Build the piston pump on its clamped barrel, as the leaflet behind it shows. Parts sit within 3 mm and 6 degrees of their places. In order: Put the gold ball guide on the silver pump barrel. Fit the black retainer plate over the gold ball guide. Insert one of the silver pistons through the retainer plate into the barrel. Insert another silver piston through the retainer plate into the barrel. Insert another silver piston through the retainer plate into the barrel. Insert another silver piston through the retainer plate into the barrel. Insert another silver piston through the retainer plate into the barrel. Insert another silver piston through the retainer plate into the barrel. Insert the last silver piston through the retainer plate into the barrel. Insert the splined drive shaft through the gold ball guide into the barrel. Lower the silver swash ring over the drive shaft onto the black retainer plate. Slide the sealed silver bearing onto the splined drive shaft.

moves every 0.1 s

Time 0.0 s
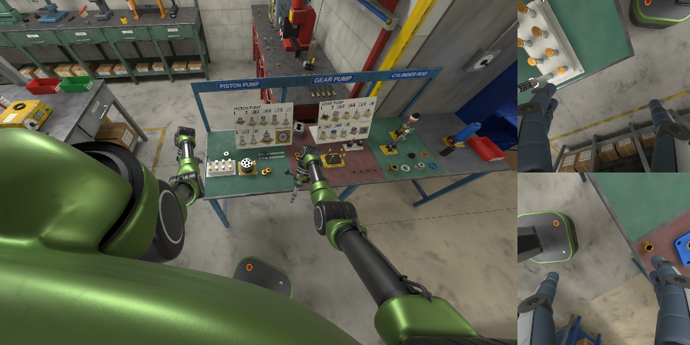C558 R550710357500600500539500592126t500425646i512574647m488574647e556628291 L404711386500600500461500408126t500575645i512426647m488426647e436638321

R501499498t500501500i500499500m500499500 L501499498t500499500i500501500m500501500
R504498500501502499500t500509500i500491500m500491500 L501498501502499501500t500491500i500509500m500509500
R510497502503505498500t500512500i500488500m500488500 L503498505504496503500t500488500i500512500m500512500
R520495505505511496500t500511500i500489500m500489500 L506497512508492505500t500489500i500511500m500511500
R529495506506516494500t500510499i500490499m500490499 L509497518512489507500t500489500i500511500m500511500
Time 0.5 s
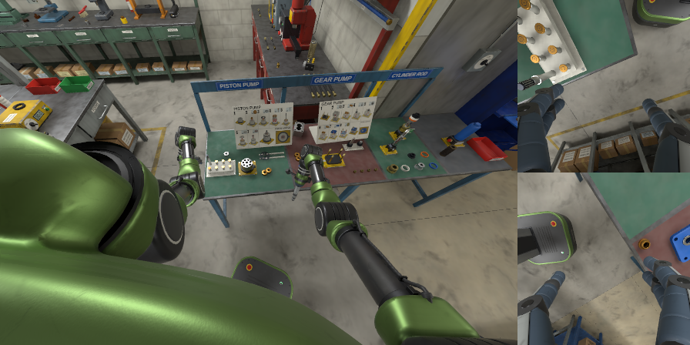C558 R553710358502600502543498590109t500436646i512562647m488562647e557629290 L404711388498600503464502407110t500564646i512437647m488437647e437638321

R536495505507520492500t500511500i500489500m500489500 L511495522515486509500t500494500i500502500m500502500
R539495503507523491500t500511500i500489500m500489500 L513494523517484509500t500486501i500510501m500510501
R540495499508524491500t500512500i500488500m500488500 L513493522518483509500t500498500i500503500m500503500
R540495497507525492500t500511500i500489500m500489500 L514492521518482508500t500497499i500504499m500504499
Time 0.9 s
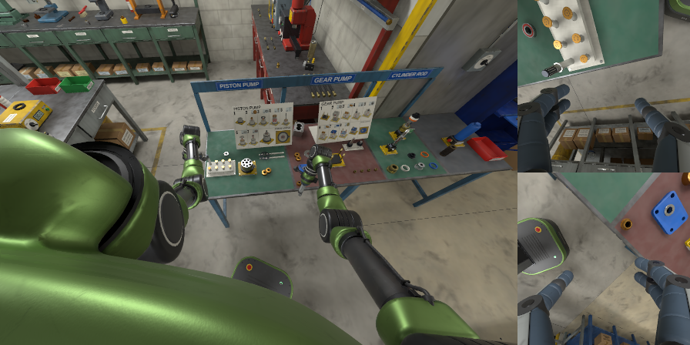C558 R564709360512599508562487578084t500449646i512550647m488550647e561634285 L407709395487597518478515404091t500553646i512445647m488445647e440640319

R539494493507525493500t500511500i500489500m500489500 L514490520517482507500t500497500i500502500m500502500
R539494491507525493500t500511500i500488500m500488500 L514489519517481506500t500476498i500517500m500517500
R537495487506525493500t500512500i500488500m500488500 L515488517517481505500t500497500i500502500m500502500
R536495485506525494500t500512500i500488500m500488500 L516488516517480504500t500506499i500498499m500498499
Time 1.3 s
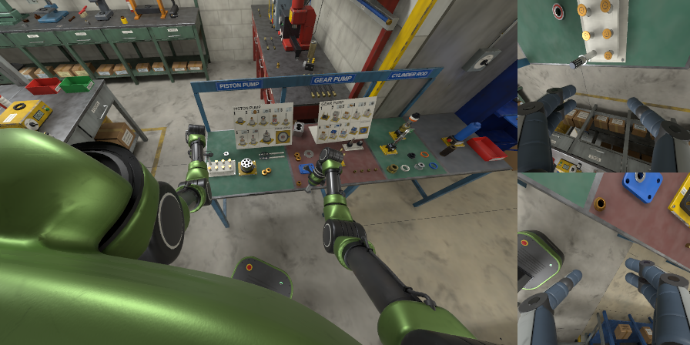C558 R576707359522597510578477558058t500462646i512537647m488537647e564639278 L411706402475592531495531405069t500541646i512455647m488455647e443642317

R535495482506525495500t500506499i500495499m500495499 L517487513517480503500
R534494480505526495500t500522494i500483496m500483496 L517487511516480502500t500508500
R532494477505526496500t500506499i500496499m500496499 L517486509516480501500i500498500m500498500
R530494475505526496500t500520494i500484497m500484497 L518486508516479501500
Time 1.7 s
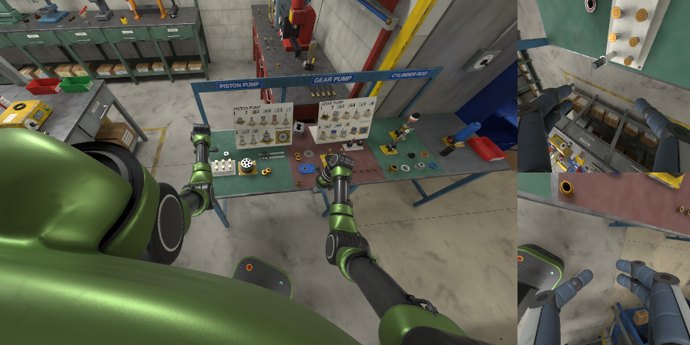C558 R585706354528595509588470536032t500476643i512525645m488525645e566644270 L415703407465585539511545412090t500554645i512447646m488447646e446644314

R528494472505526497500t500492503i500505502m500505502 L519486506515479500500
R527494470505526497500 L520486504515478499500
R525494468504526498500 L520486502514478498500
R523494467504526498500 L521487500514478496500
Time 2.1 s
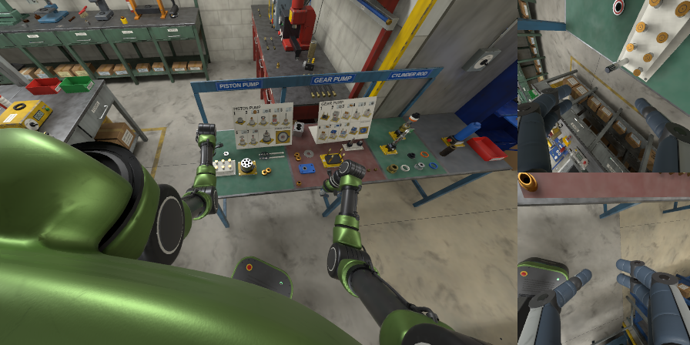C558 R595704345534594504594466506037t500473645i512527646m488527646e567649261 L421699409455578543533560427091t500554646i512447646m488447646e449646311

R520494466504526499500t500498500 L522487499513478495500
R518494464504526499500 L522488496513478495500
R515493463504526500500 L523488494512478494500
R513493462504526501500 L524488493512478493500
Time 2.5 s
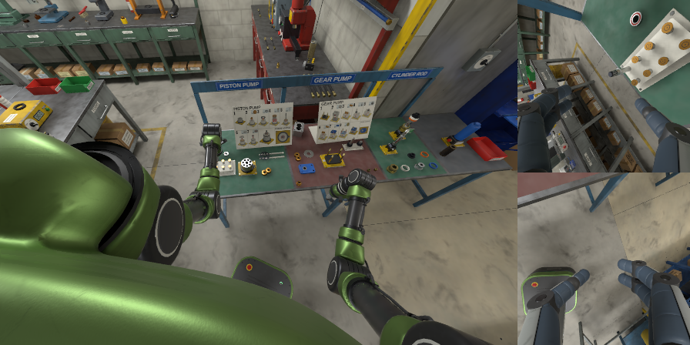C558 R600702336535594499592465482040t500471646i512528647m488528647e566652251 L427695409449574543549566443091t500554646i512447646m488447646e451647308

R511492461505526501500 L525488492511478492500
R509492460505526502500 L526490491510478491500
R507491460505526502500 L527491489509478490500
R504490460504526503500 L528491488509478490500
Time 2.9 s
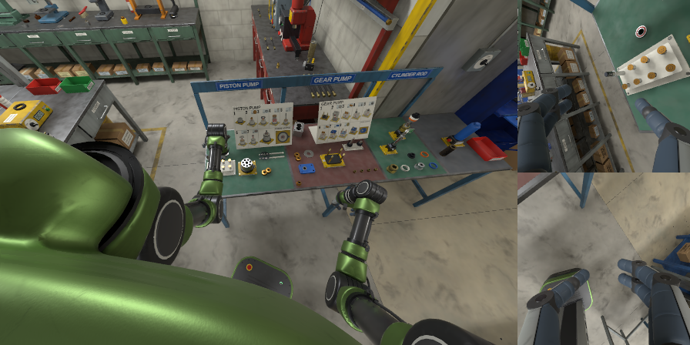C558 R604700323532594494582469452040t500471646i512528647m488528647e563655240 L435692407445574538567566467091t500554646i512447646m488447646e454649305

R502489460504526503500 L529492486508478489500
R500489460504526504500 L531492485507478488500
R498488459505526504500 L532492484506478487500
R495487460505526504500 L533493483506479486500
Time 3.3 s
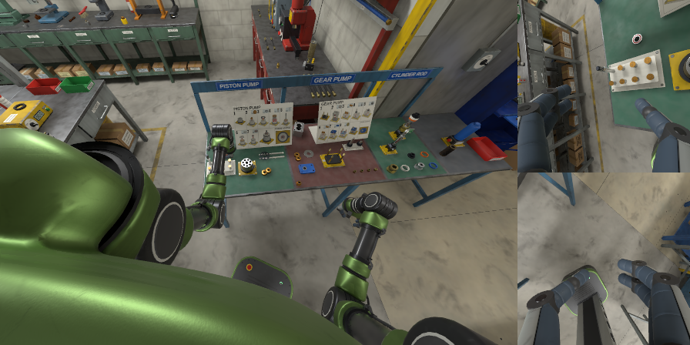C558 R604697311526596490567475430040t500471646i512528647m488528647e559657230 L445689403446578531580559490091t500554646i512447646m488447646e455650302

R493486460505526505500 L534493482505479486500
R491484462505525505500 L534493481504479485500
R489483462506525506500 L536493480503479484500
R488482464506525506500 L536493480502480484500
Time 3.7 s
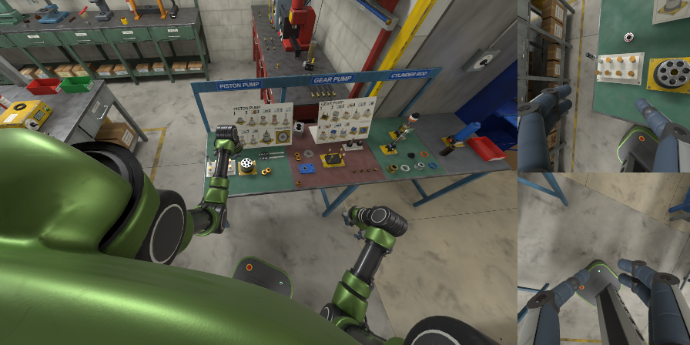C558 R602692299518598490546482413040t500471645i512528647m488528647e553657220 L455688397452585524588546512091t500554646i512447646m488447646e457652298

R486480465506525507500 L538492479501480483500
R485479466506525507500 L539492478500481483500
R483477467507525507500 L540491477499481482500
R482476468507524507500 L541491477499481482500
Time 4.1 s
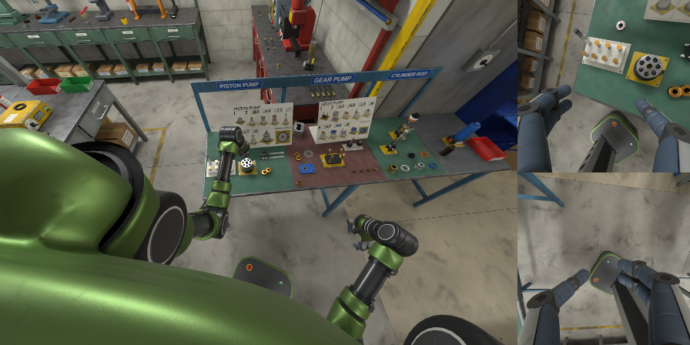C558 R597686289509599493522491403040t500471645i512528647m488528647e545656211 L468686391464592515590530531091t500554646i512447646m488447646e458653295

R483477472507522507500 L541489476498482481500
R485479478506518506500 L542489475497482481500
R489485485504513505500 L542487474495483480500
L543486474495483480500
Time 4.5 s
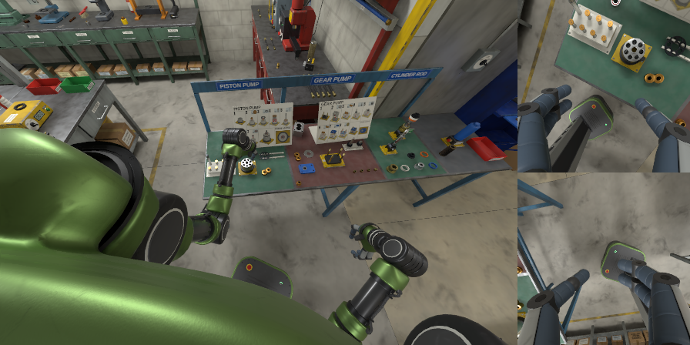C558 R592679282501600499502499400040t500471645i512528647m488528647e538654205 L481683384481598508587513548091t500554646i512447646m488447646e459654291

L539487476494486482500
L533488479495488485500
R500499498 L523491485496492489500
L513494490
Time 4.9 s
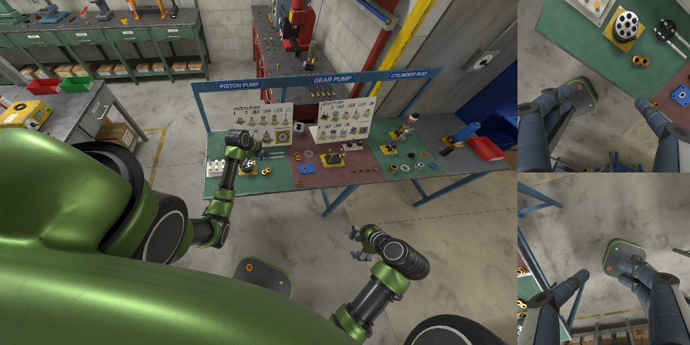C558 R592679281500600500499500400040t500471645i512528647m488528647e537653204 L491679378496600501581503558091t500554646i512447646m488447646e459655288

hold
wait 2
L500500499
hold
hold
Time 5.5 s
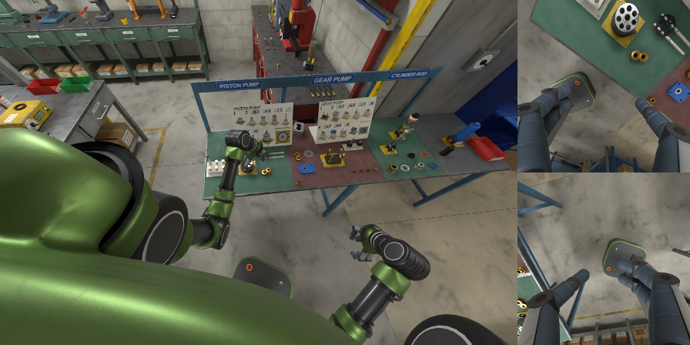C558 R592678281500600499499499400040t500471645i512528647m488528647e537653204 L494679376500600499580500561091t500554646i512447646m488447646e459655288

hold
R499500498 L500499498
hold
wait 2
R500499499
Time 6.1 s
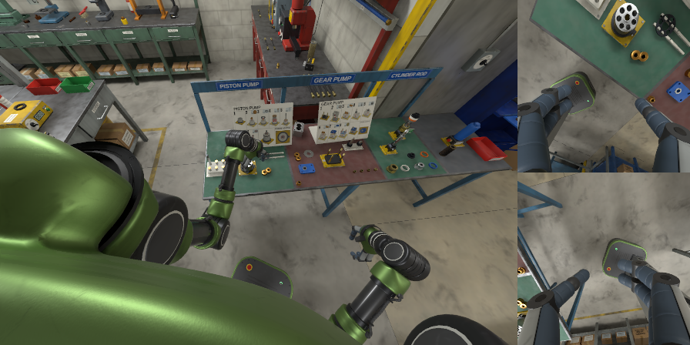C558 R591679281500600499499499400040t500471646i512528647m488528647e537653204 L494678376500600500580500560091t500554646i512447646m488447646e459655288

B503500503
B510500511
B520500522
B530500533
